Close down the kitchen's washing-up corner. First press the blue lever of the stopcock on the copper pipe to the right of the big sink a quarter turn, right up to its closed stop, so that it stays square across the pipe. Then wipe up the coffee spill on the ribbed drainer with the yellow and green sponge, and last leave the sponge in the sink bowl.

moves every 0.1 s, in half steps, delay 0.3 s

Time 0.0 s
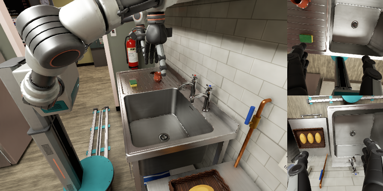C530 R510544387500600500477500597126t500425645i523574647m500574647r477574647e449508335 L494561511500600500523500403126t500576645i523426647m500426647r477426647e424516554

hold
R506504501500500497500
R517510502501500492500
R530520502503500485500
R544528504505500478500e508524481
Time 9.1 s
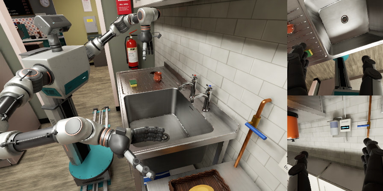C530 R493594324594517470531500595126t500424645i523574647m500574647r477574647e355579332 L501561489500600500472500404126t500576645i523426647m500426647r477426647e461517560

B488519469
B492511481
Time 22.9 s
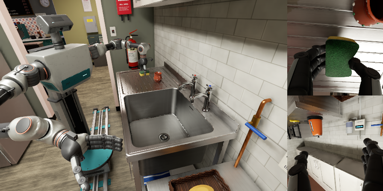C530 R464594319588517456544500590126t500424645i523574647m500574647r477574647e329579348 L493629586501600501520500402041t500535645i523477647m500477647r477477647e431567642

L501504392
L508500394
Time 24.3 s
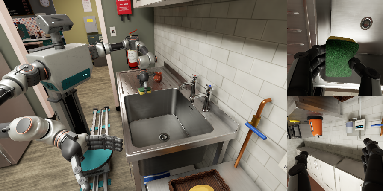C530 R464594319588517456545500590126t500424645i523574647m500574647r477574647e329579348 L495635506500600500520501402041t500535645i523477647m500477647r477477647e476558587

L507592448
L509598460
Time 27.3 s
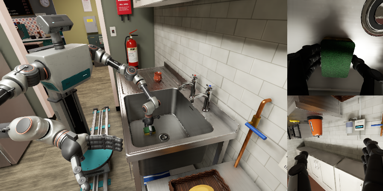C530 R464594319588517456544500590126t500424645i523574647m500574647r477574647e329579348 L500714475500600500520500402071t500545645i523457647m500457647r477457647e467609535

L500426500t500513500
L500412500e530436525
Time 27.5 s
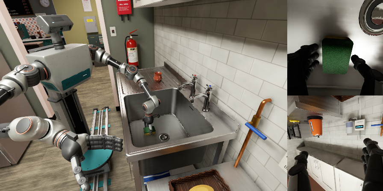C530 R464594319588517456544500590126t500424645i523574647m500574647r477574647e329579348 L500709475500600500520500402088t500553645i523448647m500448647r477448647e470605538

L500402500
L502396499t500501500
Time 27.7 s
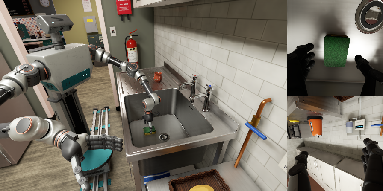C530 R464594319588517456544500590126t500424645i523574647m500574647r477574647e329579348 L500701475500600500520499402105t500561645i523439647m500439647r477439647e473599541

L500396500
L500394500
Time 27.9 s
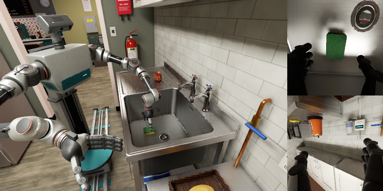C530 R464594319588517456544500590126t500424645i523574647m500574647r477574647e329579348 L500690475501600499520499402110t500564645i523437647m500437647r477437647e476591544

L502394499
L500396497
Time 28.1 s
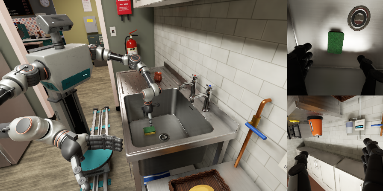C530 R464594319588517456544500590126t500424645i523574647m500574647r477574647e329579348 L500681475501600499520499402110t500565645i523437647m500437647r477437647e478588545

L499396498
L500396500
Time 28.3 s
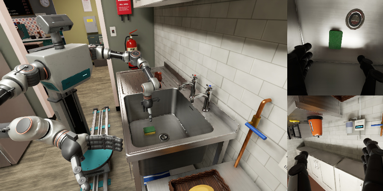C530 R464594319588517456544500590126t500424645i523574647m500574647r477574647e329579348 L500670475501600499520499402110t500565645i523437647m500437647r477437647e480581548

Re500502500 L500402500e502442509
L500412500
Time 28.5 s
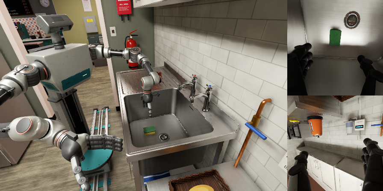C530 R464594319588517456544500590126t500424645i523574647m500574647r477574647e329579348 L500658475501600500520499402110t500565645i523437647m500437647r477437647e481574551

L500430500
L502454499
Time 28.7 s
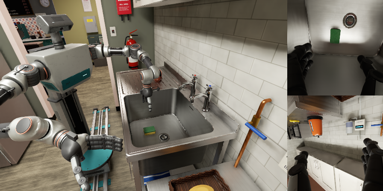C530 R464594319588517456544500590126t500424645i523574647m500574647r477574647e329579348 L500646475501600499520499402110t500565645i523437647m500437647r477437647e481568553

L502474499
hold
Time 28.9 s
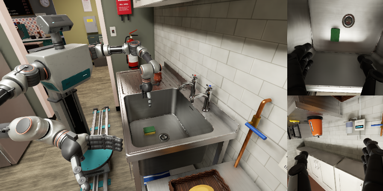C530 R464594319588517456544500590126t500424645i523574647m500574647r477574647e329579348 L500637475500600499520499402110t500565645i523437647m500437647r477437647e481562554

hold
hold
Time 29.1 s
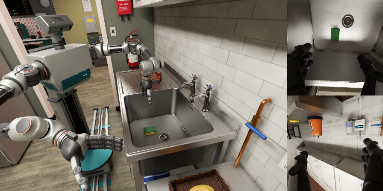C530 R464594319588517456544500590126t500424645i523574647m500574647r477574647e329579348 L500633475500600500520500402110t500565645i523437647m500437647r477437647e481559554

hold
hold
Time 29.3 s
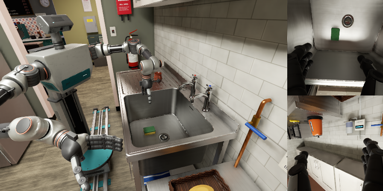C530 R464594319588517456544500590126t500424645i523574647m500574647r477574647e329579348 L500632475500600500520500402110t500565645i523437647m500437647r477437647e481558554

hold
hold
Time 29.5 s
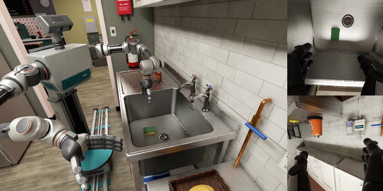C530 R464594319588517456544500590126t500424645i523574647m500574647r477574647e329579348 L500632475500600500520500402110t500565645i523437647m500437647r477437647e481558554

hold
hold
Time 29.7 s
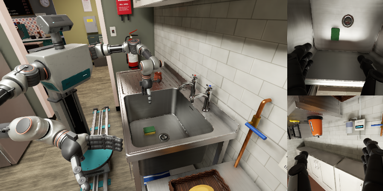C530 R464594319588517456544500590126t500424645i523574647m500574647r477574647e329579348 L500632475500600500520500402110t500565645i523437647m500437647r477437647e481558554

hold
hold
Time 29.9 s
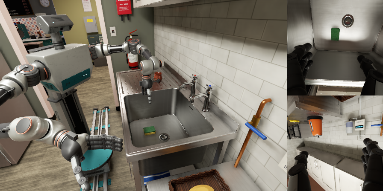C530 R464594319588517456544500590126t500424645i523574647m500574647r477574647e329579348 L500632475500600500520500402110t500565645i523437647m500437647r477437647e481558554

hold
hold
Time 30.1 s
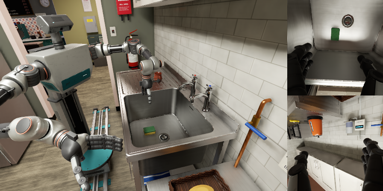C530 R464594319588517456544500590126t500424645i523574647m500574647r477574647e329579348 L500632475500600500520500402110t500565645i523437647m500437647r477437647e481558554

hold
hold
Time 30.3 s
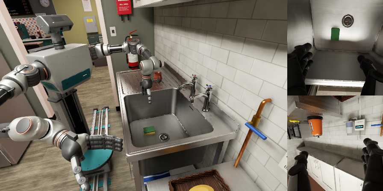C530 R464594319588517456544500590126t500424645i523574647m500574647r477574647e329579348 L500632475500600500520500402110t500565645i523437647m500437647r477437647e481558554

hold
hold
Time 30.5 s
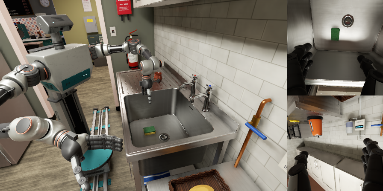C530 R464594319588517456544500590126t500424645i523574647m500574647r477574647e329579348 L500632475500600500520500402110t500565645i523437647m500437647r477437647e481558554

done
